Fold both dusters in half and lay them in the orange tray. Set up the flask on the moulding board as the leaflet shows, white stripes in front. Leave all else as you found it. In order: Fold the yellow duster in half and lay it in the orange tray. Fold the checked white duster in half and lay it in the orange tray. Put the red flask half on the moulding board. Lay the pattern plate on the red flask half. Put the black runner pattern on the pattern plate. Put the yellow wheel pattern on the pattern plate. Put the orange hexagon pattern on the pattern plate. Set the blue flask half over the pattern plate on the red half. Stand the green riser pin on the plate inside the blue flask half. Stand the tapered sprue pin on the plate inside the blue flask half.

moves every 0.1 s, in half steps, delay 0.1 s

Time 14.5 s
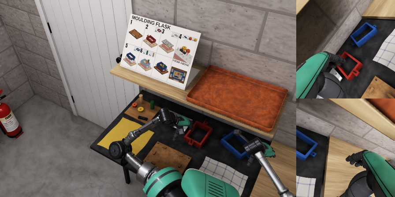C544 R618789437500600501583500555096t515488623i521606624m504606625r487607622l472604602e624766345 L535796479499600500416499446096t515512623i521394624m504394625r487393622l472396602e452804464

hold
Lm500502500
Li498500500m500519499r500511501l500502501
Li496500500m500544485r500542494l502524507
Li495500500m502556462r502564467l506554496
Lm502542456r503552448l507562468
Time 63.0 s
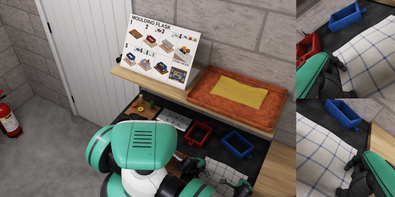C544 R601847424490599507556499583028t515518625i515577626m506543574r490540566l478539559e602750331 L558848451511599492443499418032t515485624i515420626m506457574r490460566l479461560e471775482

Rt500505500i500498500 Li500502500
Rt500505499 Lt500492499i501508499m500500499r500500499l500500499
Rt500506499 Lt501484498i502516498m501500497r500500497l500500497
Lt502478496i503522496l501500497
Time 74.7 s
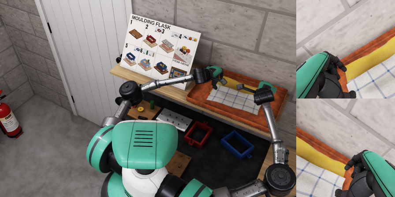C544 R620734486508593536550465579032t515514624i515579625m506544574r490540566l478540559e602720367 L578736513529593521449534421033t515486624i515421625m507456574r490460565l478460559e471728491

R444478410495500503500l501499501 L449470422497500503500e469480506
R440490402495500505500 L442488411495500503500
R437496399494500507500 L439496406493500504500
R437496399492500506500 L437496406493500504500
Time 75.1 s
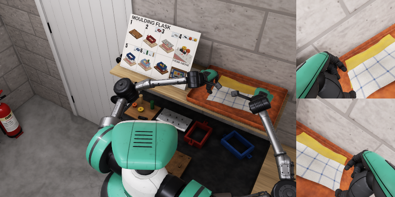C544 R610730470507594534551467580032t515514624i515579625m506544574r490540566l479539560e603719355 L569732498528594519448532420033t515486624i515421625m507456574r490460566l478460559e466725492

R437496397493500504500e493504421 L437496404495500505500
R439496400493500504500 L437498404495500505500
R447500406484498506500 L444504410493502509500e497486497
R462504413474496505500 L456518419490502512500e504484495
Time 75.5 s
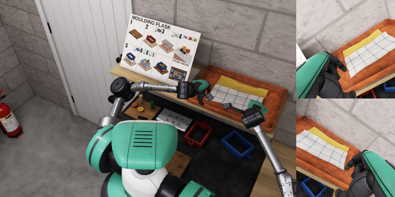C544 R596730447504596528552474581032t515514624i515579625m506544574r490540566l479539560e602721336 L555732477525596515447527419033t515486624i515421625m507456574r490460566l478460559e462724493

R473510410467494505500 L480550436490502514500e506480493
R479518405465494505500 L503586451489502516500e518502497
R486512423470496504500 L516600457490502514500e530520498
R491508452474496503500 L517606455492502512500e536532498
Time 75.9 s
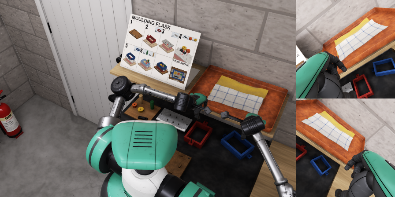C544 R592733429501600508550492586032t515514624i515579625m506544574r490540566l479539560e600722329 L553746466516598509444517419033t515486624i515421625m507456574r490460566l478460559e465723492

R495504480 L514606456492502512500
R497500495 L514606458493502510500
R500500500498500501500 L516604459493502510500
R500500500 L516600459492502512500
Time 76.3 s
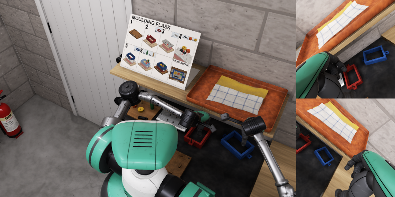C544 R591733426500600501549499587032t515514624i515579625m506544574r490540566l479539560e600722329 L555765458510599505442509419033t515486624i515421625m507456574r490460566l478460559e471729491

L512578466492502514500e532530490
L509554475492502512500e523518492
L503528488496502507500
L501510496
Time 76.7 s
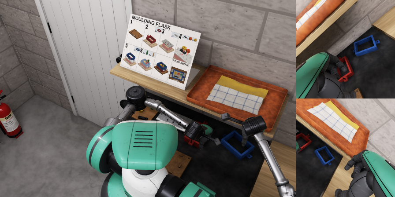C544 R591734426500600501549499587032t515514624i515579625m506544574r490540566l479539560e600722330 L557779452501600499441500419033t515486624i515421625m507456574r490460566l478460559e478736489

hold
hold
hold
R500502500 L500502500
R500512500e506520508 L500512500e504536501
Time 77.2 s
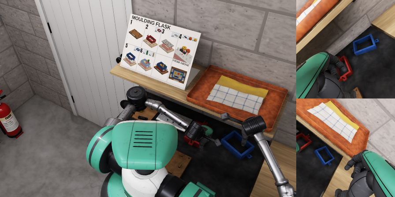C544 R591733426500600501549499587032t515514624i515579625m506544574r490540566l479539560e600722330 L557780451500600499441500420033t515486624i515421625m507456574r490460566l478460559e478736489

R501526502e511542513 L499526502e507568504
R501542502e514562518 L499542502498500501500e511592505
R503550503e515572521 L501552502e513598504
R501558502498500499500e514574516 L502558501e514600502
